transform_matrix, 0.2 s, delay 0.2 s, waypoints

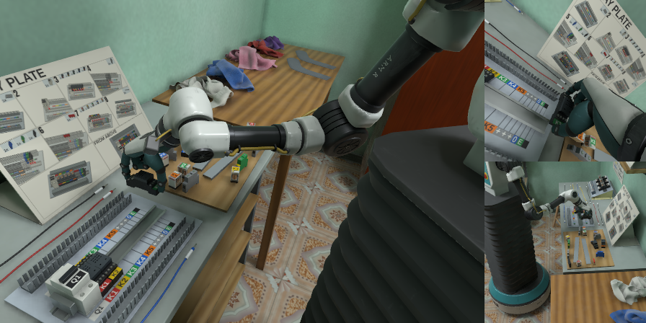R 431 -421 866, 1 1 -100, 76 -65 0, 49, tips 15 4 125, 15 91 126, 6 45 63, -10 42 56, -22 42 51. Base. Camera 455 145 1322, -34 -75 -57, -93 34 11
matrix: 0.649 0.761 0.009 0.431 0.761 -0.649 0.008 -0.421 0.012 0.001 -1.000 0.866; gripper: 0.049; thumb: 0.015 0.004 0.125; index: 0.015 0.091 0.126; middle: 0.006 0.045 0.063; ring: -0.010 0.042 0.056; little: -0.022 0.042 0.051
base: 0.000 0.000 0.000

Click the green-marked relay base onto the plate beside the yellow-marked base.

matrix: 0.614 0.789 0.005 0.463 0.789 -0.614 -0.003 -0.363 0.000 0.006 -1.000 0.864; gripper: 0.033; thumb: 0.016 0.030 0.123; index: 0.017 0.065 0.125; ring: -0.011 0.043 0.056
